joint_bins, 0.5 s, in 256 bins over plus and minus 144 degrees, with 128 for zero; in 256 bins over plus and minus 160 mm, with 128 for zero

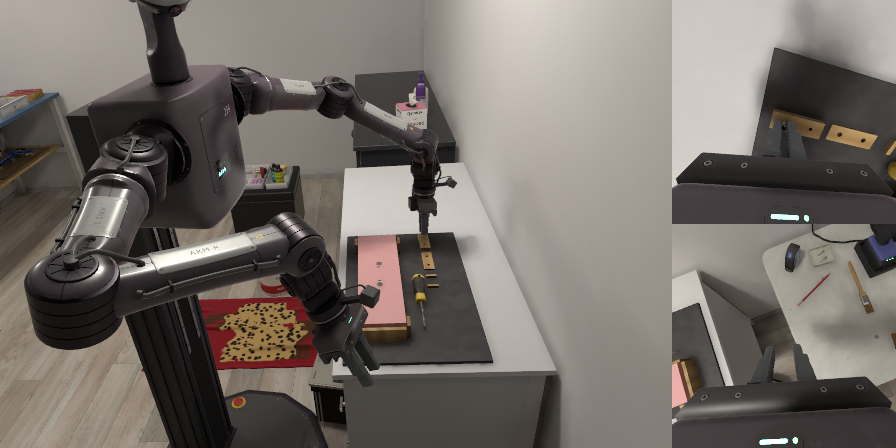R joints 73 77 -86 125 -64 -33 -40, 455 -305 223, 45 -8 -89, -17 -99 0, 26. L joints 73 46 -109 49 -58 11 -65, 531 458 48, 0 0 -100, 30 -95 0, 8. Torso joints 809. Base. Camera 551 -907 863, -18 85 -50, 98 17 -7

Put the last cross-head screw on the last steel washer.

128 128 128 128 128 128 128 61 134 135 132 142 120 122 153 12 127 128 128 128
